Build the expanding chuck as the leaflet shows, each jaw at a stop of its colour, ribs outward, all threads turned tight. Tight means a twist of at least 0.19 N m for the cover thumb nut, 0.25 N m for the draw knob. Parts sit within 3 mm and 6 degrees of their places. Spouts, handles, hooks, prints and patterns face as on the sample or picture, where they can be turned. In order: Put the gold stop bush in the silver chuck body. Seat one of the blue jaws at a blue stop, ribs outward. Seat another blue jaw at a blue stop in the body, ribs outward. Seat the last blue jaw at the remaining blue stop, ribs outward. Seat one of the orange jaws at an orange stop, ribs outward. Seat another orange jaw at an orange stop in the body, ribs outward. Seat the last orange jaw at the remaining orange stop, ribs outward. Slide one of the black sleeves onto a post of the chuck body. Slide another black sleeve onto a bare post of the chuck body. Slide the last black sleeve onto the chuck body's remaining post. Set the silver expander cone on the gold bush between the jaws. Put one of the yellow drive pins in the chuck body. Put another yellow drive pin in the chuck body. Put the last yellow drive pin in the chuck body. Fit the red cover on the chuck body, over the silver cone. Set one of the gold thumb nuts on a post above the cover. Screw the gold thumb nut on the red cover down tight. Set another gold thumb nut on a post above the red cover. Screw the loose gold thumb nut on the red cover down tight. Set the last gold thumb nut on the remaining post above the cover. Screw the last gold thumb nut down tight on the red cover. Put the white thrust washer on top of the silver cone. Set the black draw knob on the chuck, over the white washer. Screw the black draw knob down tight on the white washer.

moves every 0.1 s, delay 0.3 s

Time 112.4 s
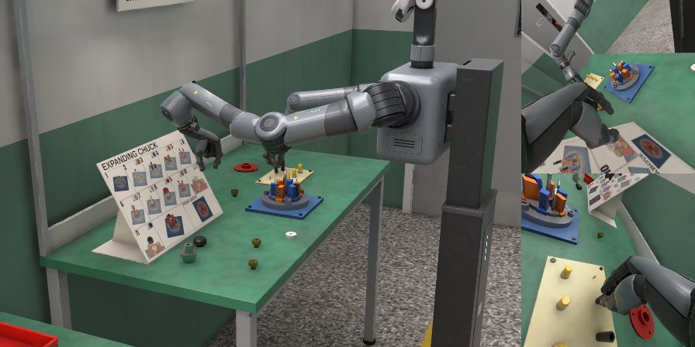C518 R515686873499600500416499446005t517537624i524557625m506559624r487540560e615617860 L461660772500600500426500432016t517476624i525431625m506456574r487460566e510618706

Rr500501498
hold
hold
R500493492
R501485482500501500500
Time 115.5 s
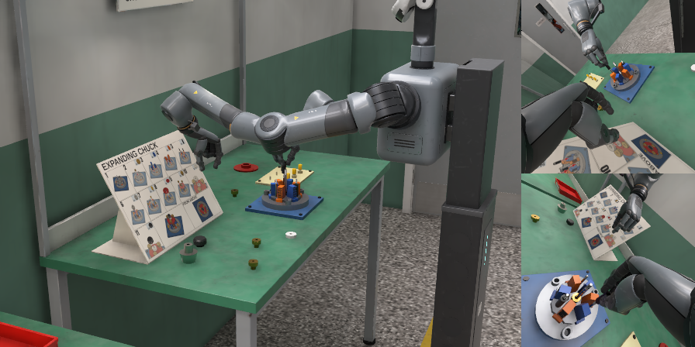C518 R520668806490600499404490473005t516536624i524557625m506559624r486543556e626621860 L461660772500600500426500432016t517476624i525431625m506456574r487460566e510618706

R500520500
R500517500
R500511499
R500505500
hold
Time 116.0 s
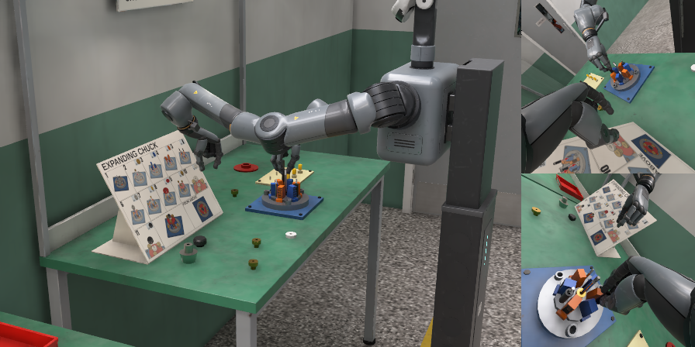C518 R520676806490600498404490473005t516536624i524557625m506559624r486543556e626625858 L461660772500600500426500432016t517476624i525431625m506456574r487460566e510618706

hold
Rt501506498i500497499m500498499
Rt500499500i500499500m500499500
Ri500501500m500501500
Rt500498500i500501500m500502500
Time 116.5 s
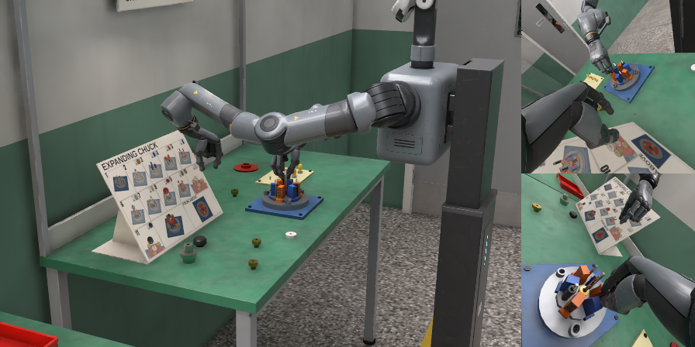C518 R520678806490600499404490473005t516536624i524557625m506559624r486543556e627626858 L461660772500600500426500432016t517476624i525431625m506456574r487460566e510618706

Rt500498500i500502500m500502500
Rt500497500i500503500m500503500
Rt501494500i501506500m500505500r500498504
Ri500504500m500504500r500497506
Rt501495500m500501500r500497507
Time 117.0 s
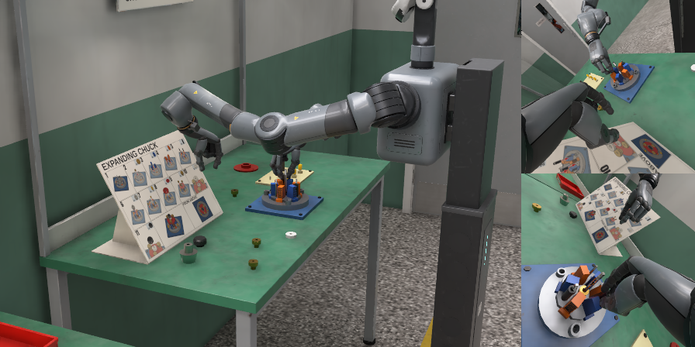C518 R520678806490600499404490473010t516534624i525559625m506561625r486543556e627626858 L461660772500600500426500432016t517476624i525431625m506456574r487460566e510618706

Rm500498500r500499506
Rr500500504
Ri500500499
R500495500t500499500r500500501
R500486500r500500501
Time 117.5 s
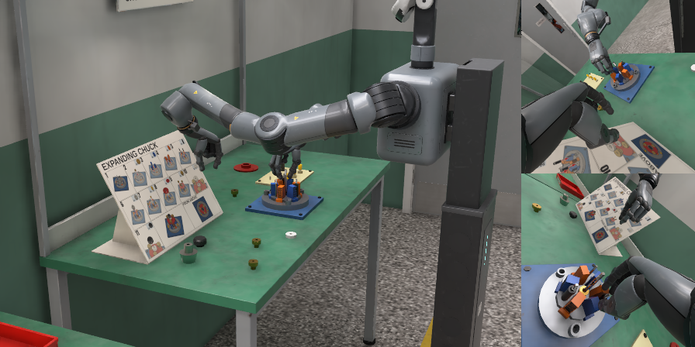C518 R520678806490600499404490473018t517529623i525564625m506564625r487540565e627626858 L461660772500600500426500432016t517476624i525431625m506456574r487460566e510618706

R500479507t500501500
R500477519t500502500
R500482535500502500500t500498500i500503500m500504500
R500492549500505498500
R500499558500506497500m500503500
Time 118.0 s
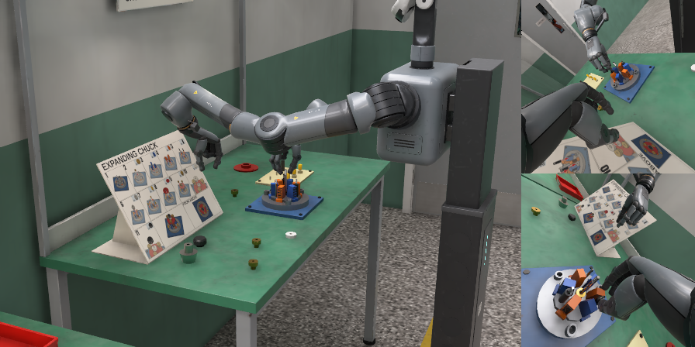C518 R520672808490599499404490473018t517529623i525563624m506563624r487540566e628621860 L461660772500600500426500432016t517476624i525431625m506456574r487460566e510618706

R500502561500506498500t500499500
R501504561500506498500
R501505561500506498500e505485502
R500504561500505498500e500487502
R500504562501505498500
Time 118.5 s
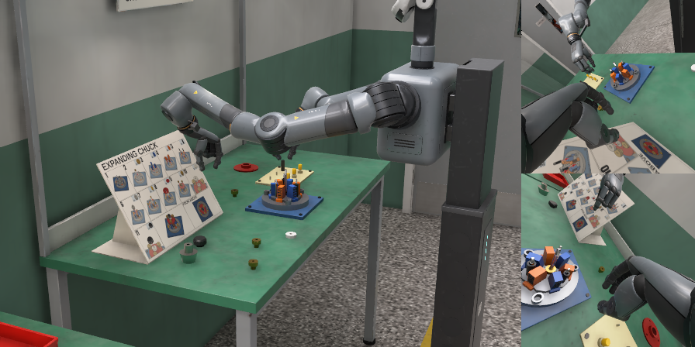C518 R520669837493600499402493481023t517527623i525566624m506567625r487540566e634610863 L461660772500600500426500432016t517476624i525431625m506456574r487460566e510618706

R500505560501506497500
R500504559500507497500
R500506553500506498500
R500508545
R501512531
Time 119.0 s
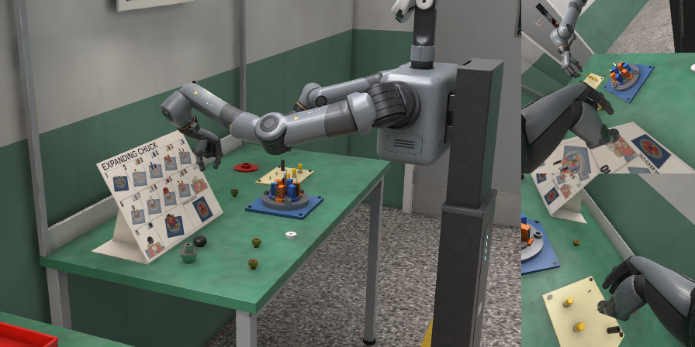C518 R521672870498600500400498492023t517527623i525566624m506567625r487540567e632606864 L461660772500600500426500432016t517476624i525431625m506456574r487460566e510618705

R501515514
R500514502
R500507499
hold
hold
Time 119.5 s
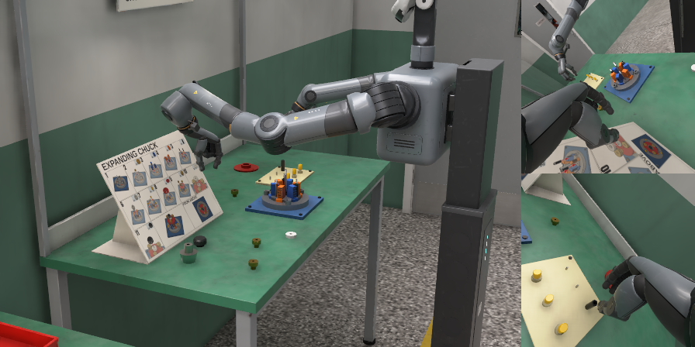C518 R521678887499600500400499496023t517527623i525566624m506567625r487540567e628611863 L461660772500600500426500432016t517476624i525431625m506456574r487460566e510618705

hold
hold
R500509501
R500517501
R501521500
R500520501
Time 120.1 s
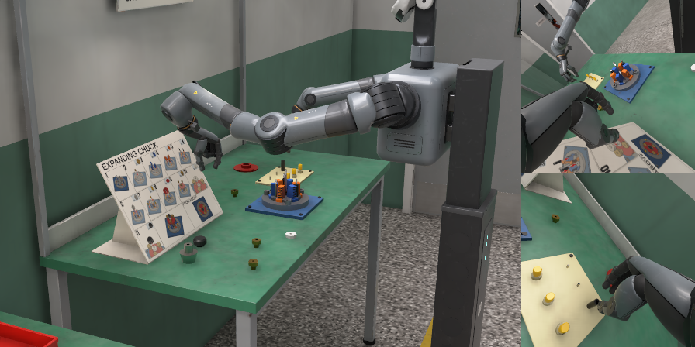C518 R521679887499600500400499496023t517527623i525566624m506567625r487540566e628611863 L461660772500600500426500432016t517476624i525431625m506456574r487460566e510618706

R500516500
R500511500
R500506499e498499500
hold
hold
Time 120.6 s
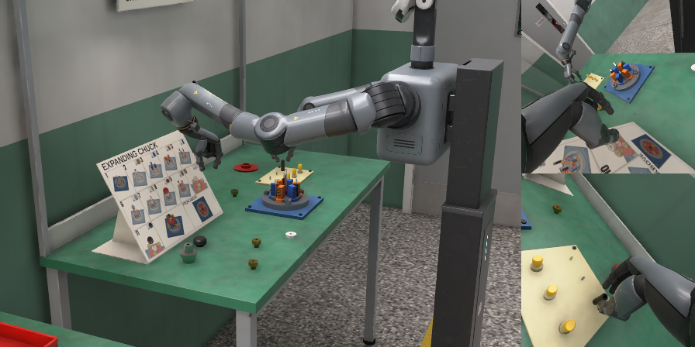C518 R521689887499600500400499496023t517527623i525566624m506567625r487540567e626616862 L461660772500600500426500432016t517476624i525431625m506456574r487460566e510618706

hold
Rt500505500i500496500m500495500
hold
Rt500505500m500495500
Rt500504500i500496500m500495500
Rt500504500i500496500m500495500
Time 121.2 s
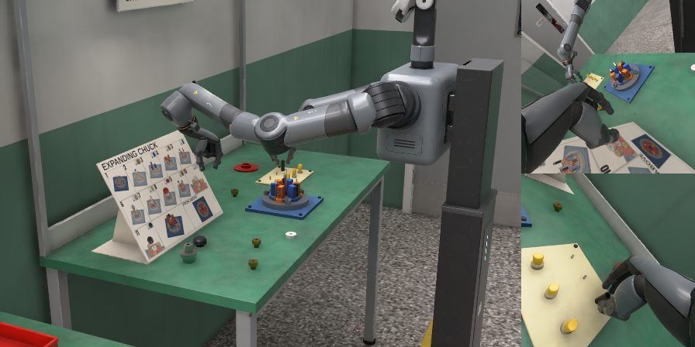C518 R521690887499600500400499496019t517529624i525565624m506564625r487540567e625615862 L461660772500600500426500432016t517476624i525431625m506456574r487460566e510618706

Rt500504500i500496500m500495500
Rt500504500i500496500m500495500
Rt500499500i500498500m500500499
Rt500504499m500498499
Rt501509497i500498499m500497498r500500498
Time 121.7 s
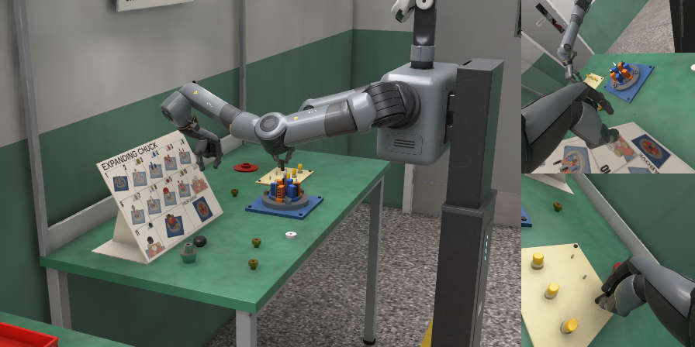C518 R521690887499600500400499496008t517534624i525559625m506557625r487540567e625615862 L461660772500600500426500432016t517476624i525431625m506456574r487460566e510618706

Rt501512496i500497498m500495498r500500497
hold
R500498500i500495498m500494498r500500497
R500494500i499494499r500500497
R500489500r500500497
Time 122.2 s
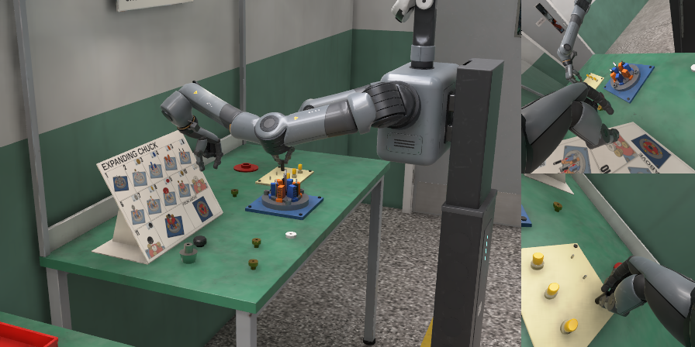C518 R521690887499600500400499496005t517536623i525559624m506557625r487540564e625615862 L461660772500600500426500432016t517476624i525431625m506456574r487460566e510618706

R500485500
R500483500r500500497
R500484500
R500489499
R500495500r500501498
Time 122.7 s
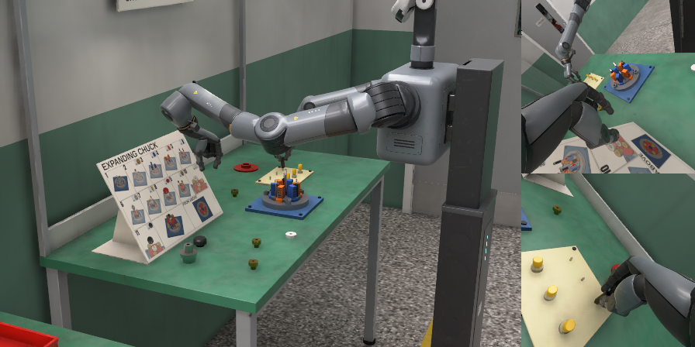C518 R521685887499600500400499496005t517536623i525559625m506556625r487540560e627613862 L461660772500600500426500432016t517476624i525431625m506456574r487460566e510618706

hold
hold
Rr500502499
hold
hold
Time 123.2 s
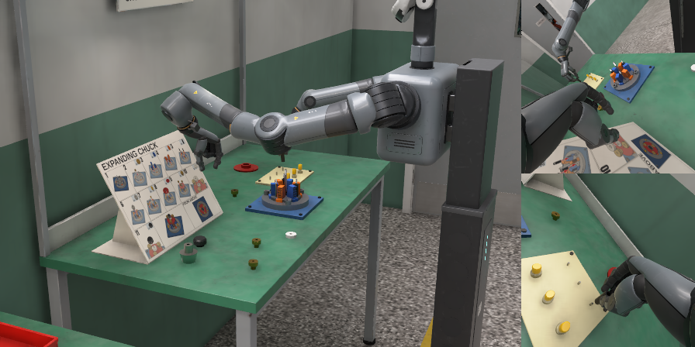C518 R521681887499600500400499496005t517536623i525559625m506556625r487542556e627611863 L461660772500600500426500432016t517476624i525431625m506456574r487460566e510618706

R500494491
R499487481500501500500
R498484466500503501500
R497484452500506502500
R496485441500508502500
R495485436499508502500
R495486435499508502500
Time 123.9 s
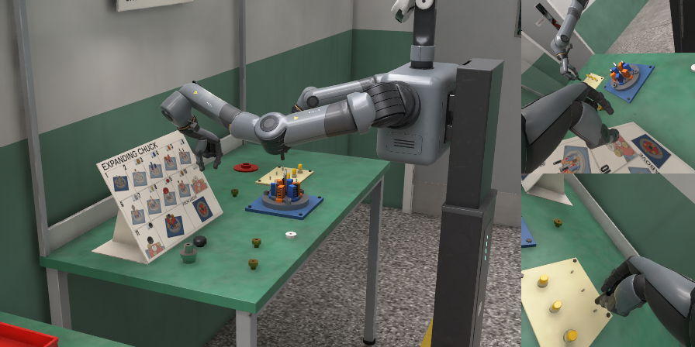C518 R520676877498600500400498499005t517536623i525559625m506556625r486543556e632608863 L461660772500600500426500432016t517476624i525431625m506456574r487460566e510618706

R495487435500508503500
R495487434500507503500
R495487434500507502500
R495487434500507502500e472522492
R495487434500508502500e466522490
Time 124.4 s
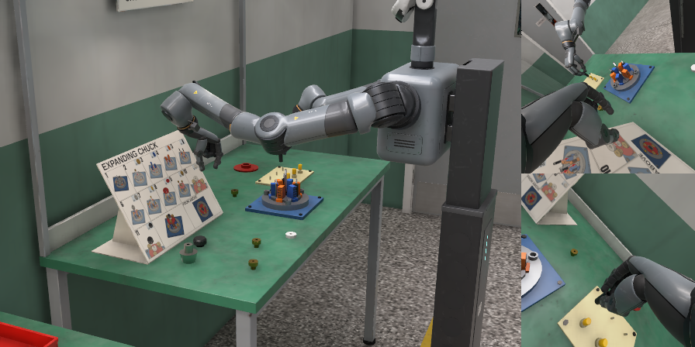C518 R517669842493600501401493514005t517536623i525559625m506556625r486543556e631615862 L461660772500600500426500432016t517476624i525431625m506456574r487460566e510618706

R495487435500508503500t500509498i500494498
R495489437500508503500
R496493445500506502500
R497498456500504501500
R499508475e482508487
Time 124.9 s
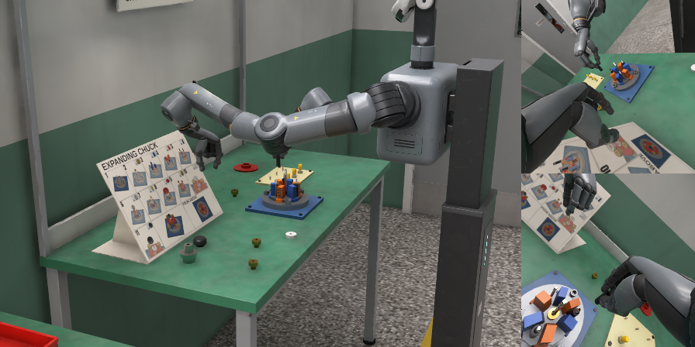C518 R515662807489599502405489528005t517536623i525558625m506556625r486543556e612629855 L461660772500600500426500432016t517476624i525431625m506456574r487460566e510618706

R500514492
R501511501
R501505501
R500501500
hold
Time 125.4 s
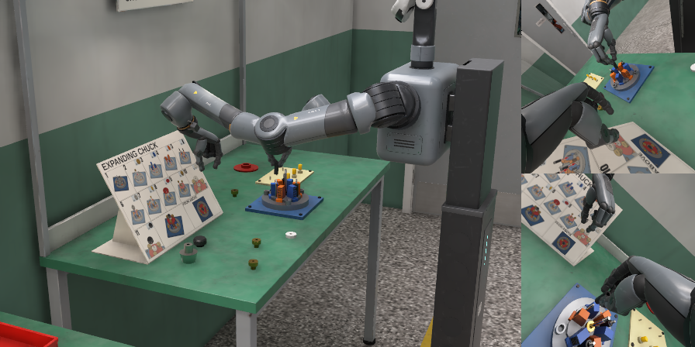C518 R514664791488599503406488533005t517535624i524558625m506556625r486543556e604633849 L461660772500600500426500432016t517476624i525431625m506456574r487460566e510618706

hold
hold
hold
R499502501499500497500
R497505501498500494500
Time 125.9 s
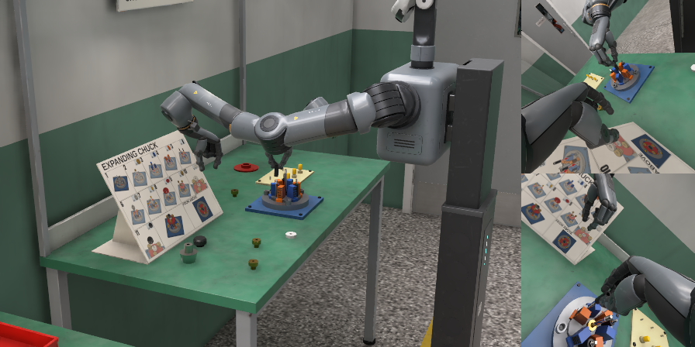C518 R514665791488599502406488533005t517535624i524558625m506556625r486543556e604634849 L461660772500600500426500432016t517476624i525431625m506456574r487460566e510618706

R498506500499500495500
R499506500
R500506500
R501507500
R501511500
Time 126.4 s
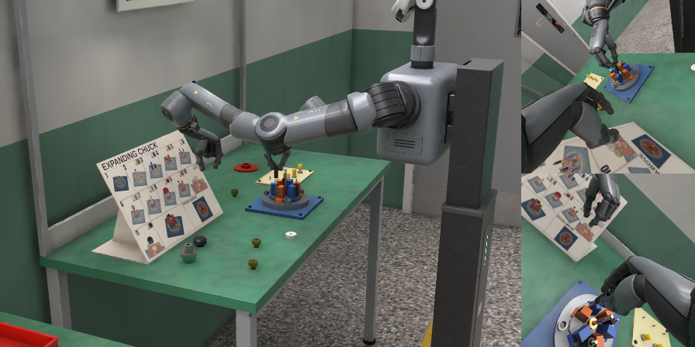C518 R513667791494600501406494533005t517535624i524558625m506556625r486543556e603634848 L461660772500600500426500432016t517476624i525431625m506456574r487460566e510618706

R500515500
R500517500
R500518500
R500515500
R500509500
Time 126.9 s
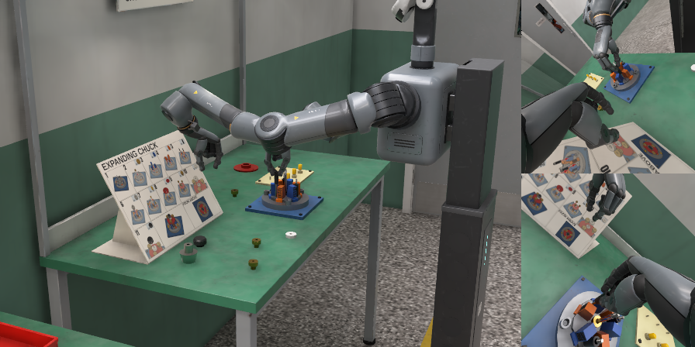C518 R513673791494600501406494533005t517535624i525558625m506556625r486543556e604636847 L461660772500600500426500432016t517476624i525431625m506456574r487460566e510618706

R500504500
hold
hold
hold
Lt500501500i500498501m500500501
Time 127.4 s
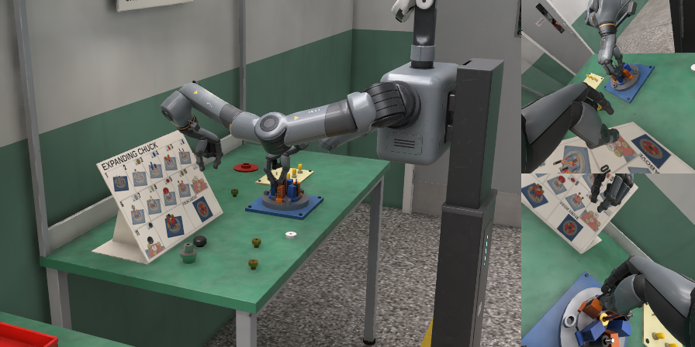C518 R513678791494600501406494533005t517535624i524558625m506556625r486543556e605638846 L461660772500600500426500432016t517476624i525431625m506456574r487460566e510618706

Lt500508502i501489503m500499512
Lt500521502i502480502m500490532
Lt500531499i503470498m500462545
Lt501527497i503474496m500441536
Lt501517496m500456517
Lt500508498m500474501
